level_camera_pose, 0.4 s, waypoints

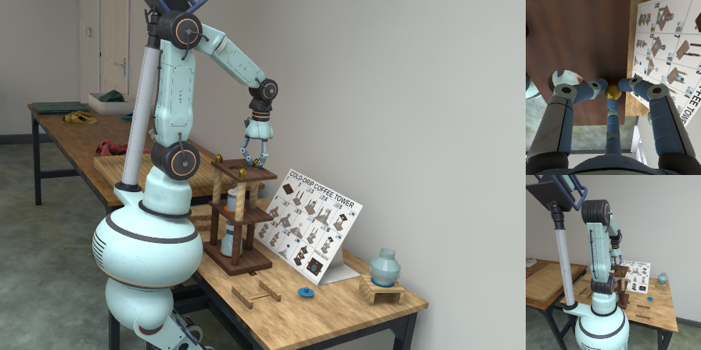R 24 491 1706, 0 100 0, 100 0 -2, 17, tips 0 -17 145, 15 8 145, -14 8 145. Base. Camera 839, 3 30 95, 100 -9 0
R506623677500600500600500498017t500500500i500500500m500500500 B500500500

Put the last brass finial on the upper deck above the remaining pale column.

R506623677500600500600500498027t500495500i505503500m495503500
